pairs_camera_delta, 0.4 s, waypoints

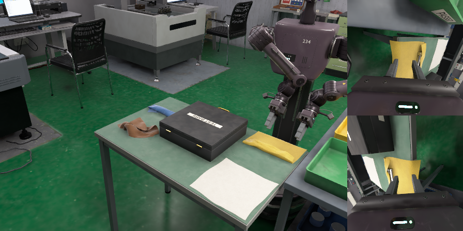R 476 49 1471, -46 88 -8, 49 33 81, 36. L 590 101 1380, -46 88 -8, -49 -33 -81, 38. Base. Camera 797, 1 -88 -48

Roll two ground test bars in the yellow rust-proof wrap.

R: position x=+6 y=+12 z=+15 grip=+4 | L: position x=+5 y=+12 z=+14 rotation rx=+0.0 ry=+0.0 rz=+0.0 grip=+4 | base forward=+0 left=+0 turn_left=+0.0
